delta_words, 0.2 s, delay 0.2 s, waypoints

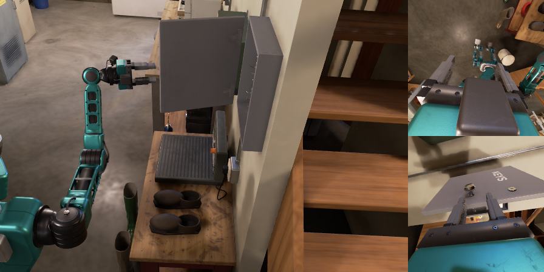R -145 624 1125, 98 0 22, 0 -100 0, 46. L -774 635 950, 0 100 0, 100 0 -1, 94. Camera 1464, 4 62 78, 100 -7 0

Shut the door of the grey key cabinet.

R right 33 down 14 away 20 tipaway 1 cw 4 tipright 1 L right 0
